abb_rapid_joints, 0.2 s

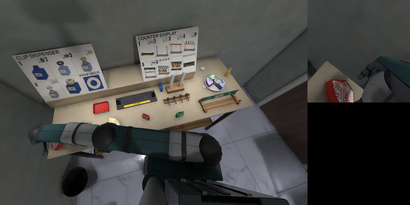R joints -86 79 34 30 -13, 110 795 76, 14 2 -99, -11 99 0, 41, tips 15 8 125, 15 86 126, 6 44 74. Torso joints 672. Base. Head 2 62. Camera 4 176 804, 47 2 -88, 4 -100 0
MoveAbsJ [-85.9,78.5,34.0,29.7,-13.1], vmax, fine, tool0;
g_MoveTo 41.5;
Set_thumb [15.0,8.2,124.5];
Set_index [14.7,85.6,125.9];
Set_middle [6.4,43.9,73.9];
Set_torso [671.6];
Set_base [0.0,0.0,0.0];
Set_head [2.4,61.9];

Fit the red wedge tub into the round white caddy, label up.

MoveAbsJ [-86.0,80.2,32.9,29.2,-13.1], vmax, fine, tool0;
g_MoveTo 41.7;
Set_thumb [15.0,7.6,124.5];
Set_index [14.8,85.8,125.9];
Set_middle [6.4,43.7,73.6];
